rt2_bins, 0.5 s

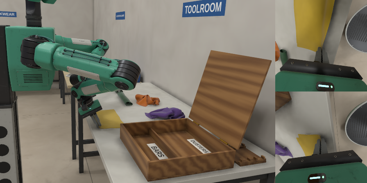R 354 -137 870, 43 -1 -90, -90 2 -43, 2. L 355 120 872, 43 -1 -91, -90 2 -43, 2. Base. Camera 175 -1433 1378, 28 93 -24, 96 -28 4

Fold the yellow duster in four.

0 128 128 131 129 130 128 170 128 128 132 128 131 128 167 128 128 128
